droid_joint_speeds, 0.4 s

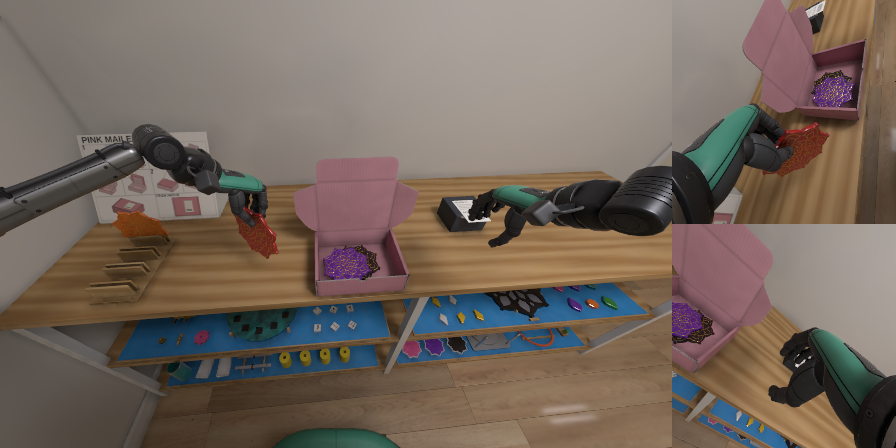R joints 45 96 -43 128 64 -42 38, 468 -312 225, 20 4 -98, 96 18 20, 52, tips 15 13 124, 21 80 125, 4 81 125, -13 81 122, -27 83 109. L joints 77 62 -68 108 83 -63 1, 508 184 211, -2 2 -100, -73 69 3, 0, tips 15 -38 123, 19 -55 126, 3 -52 125, -12 -51 121, -27 -50 109. Torso joints 284. Base. Head 0 37. Camera 124 0 546, 74 0 -67, 0 -100 0

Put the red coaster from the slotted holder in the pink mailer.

[0.00, 0.00, 0.00, 0.00, -0.01, 0.00, 0.00, 0.46, 0.000, 0.000, 0.000, 0.000, 0.000, 0.000, 0.000, 0.000, 0.000, 0.000, 0.000, 0.000, 0.000, 0.000, 0.000, 0.14, -0.72, -0.11, -0.46, 0.14, -0.20, -0.48, 1.00, 0.000, 0.000, 0.000, 0.000, 0.000, 0.000, 0.000, 0.000, 0.000, 0.000, 0.000, 0.000, 0.000, 0.000, 0.000, 0.001, 0.000, 0.000, 0.000, 0.00, 0.00]
